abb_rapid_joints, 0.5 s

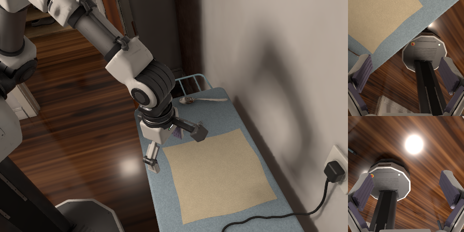R joints 117 0 68 0 -49 0, 680 -248 999, 0 0 -100, 0 -100 0, 96. L joints 145 0 99 0 -46 0, 564 248 1132, 0 0 -100, 0 -100 0, 96. Torso joints 747. Camera 840 -56 1701, -42 53 -74, 85 51 -11
T_ROB_R: MoveAbsJ [117.0,0.0,68.0,0.0,-48.8,0.0], vmax, fine, tool0;
T_ROB_R: g_MoveTo 96.0;
T_ROB_L: MoveAbsJ [144.8,0.0,98.7,0.0,-45.8,0.0], vmax, fine, tool0;
T_ROB_L: g_MoveTo 96.0;
Set_torso [746.5];

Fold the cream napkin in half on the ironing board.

T_ROB_R: MoveAbsJ [116.8,0.0,67.5,0.0,-49.2,0.0], vmax, fine, tool0;
T_ROB_L: MoveAbsJ [139.8,2.7,93.0,-4.3,-44.0,8.0], vmax, fine, tool0;
T_ROB_L: g_MoveTo 49.4;
